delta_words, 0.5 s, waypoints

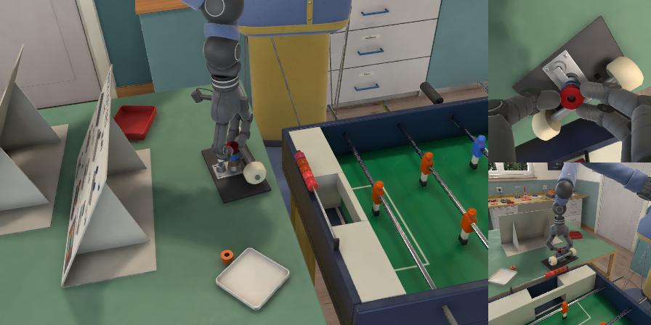R -75 744 952, 1 100 0, 38 0 93, 21, tips 0 -23 158, 15 22 160, -15 20 160. Base. Camera 1576, -4 64 77, 100 6 0

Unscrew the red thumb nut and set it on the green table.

R right 2 ccw 57 close 15t500507497i500493497m500495498 B500500500
